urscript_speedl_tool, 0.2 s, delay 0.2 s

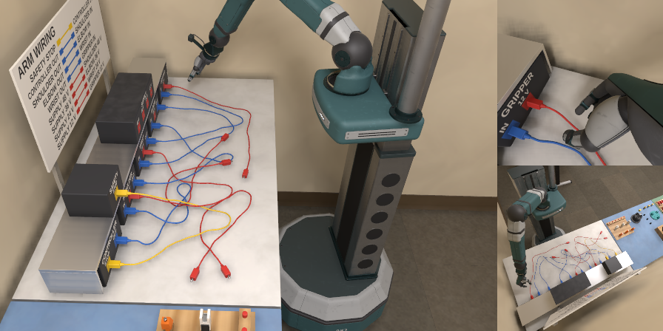R -215 928 1577, -55 78 -28, 6 38 92, 17, tips 15 25 124, 15 70 126, 6 43 74. Base. Camera 1814, 1 66 75, 100 -1 0

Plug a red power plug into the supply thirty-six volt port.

speedl(in_tool([-0.136, -0.074, -0.109, -0.20, 0.03, -0.33]), a=5)
rq_move(210)
set_thumb([0.000, 0.000, 0.000])
set_index([0.000, 0.000, 0.000])
set_middle([0.000, 0.000, 0.000])
set_base([0.000, 0.000, 0.00])
